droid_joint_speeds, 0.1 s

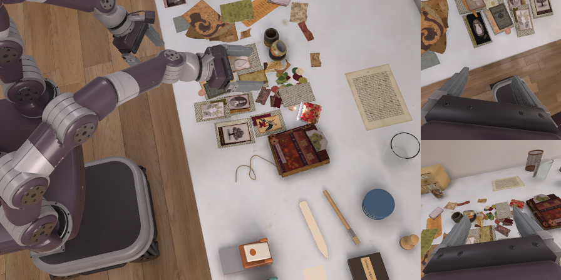R joints -33 22 41 57 90 -29 105, 655 71 120, 90 1 -43, 1 -100 1, 94. L joints 15 9 -9 136 38 32 106, 405 205 72, 36 -24 -90, -49 -87 4, 94. Torso joints 456. Camera 505 -533 1142, 1 39 -92, 98 -21 -8

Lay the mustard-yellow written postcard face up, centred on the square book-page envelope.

done
